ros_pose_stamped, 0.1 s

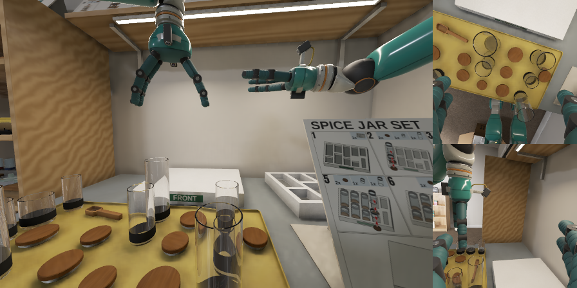R 571 -164 376, 43 90 7, 89 -43 13, 126, tips 0 -75 146, 12 74 147, -12 74 147. L 532 38 312, 0 0 -100, 0 -100 0, 126, tips 0 75 145, 12 -74 147, -12 -74 147. Base. Camera 188 -14 237, 99 -14 -8, -14 -99 0
right_pose: {position: {x: 0.5709, y: -0.1643, z: 0.3756}, orientation: {x: -0.551, y: -0.402, z: -0.643, w: 0.348}}
right_gripper: {position: 0.1261}
right_thumb: {thumb_x: 0.0000, thumb_y: -0.0749, thumb_z: 0.1456}
right_index: {index_x: 0.0115, index_y: 0.0737, index_z: 0.1467}
right_middle: {middle_x: -0.0115, middle_y: 0.0737, middle_z: 0.1467}
left_pose: {position: {x: 0.5318, y: 0.0379, z: 0.3117}, orientation: {x: 1.000, y: 0.001, z: 0.001, w: 0.000}}
left_gripper: {position: 0.1261}
left_thumb: {thumb_x: 0.0000, thumb_y: 0.0751, thumb_z: 0.1454}
left_index: {index_x: 0.0115, index_y: -0.0740, index_z: 0.1466}
left_middle: {middle_x: -0.0115, middle_y: -0.0740, middle_z: 0.1466}
base: {forward: 0.0000, left: 0.0000, turn_left: 0.000}

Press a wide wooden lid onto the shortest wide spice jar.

right_pose: {position: {x: 0.5709, y: -0.1637, z: 0.3756}, orientation: {x: -0.551, y: -0.403, z: -0.643, w: 0.348}}
right_index: {index_x: 0.0115, index_y: 0.0736, index_z: 0.1468}
right_middle: {middle_x: -0.0115, middle_y: 0.0736, middle_z: 0.1468}
left_pose: {position: {x: 0.5318, y: 0.0384, z: 0.3116}, orientation: {x: 1.000, y: 0.001, z: 0.001, w: 0.000}}
base: {forward: 0.0098, left: -0.0242, turn_left: 0.015}
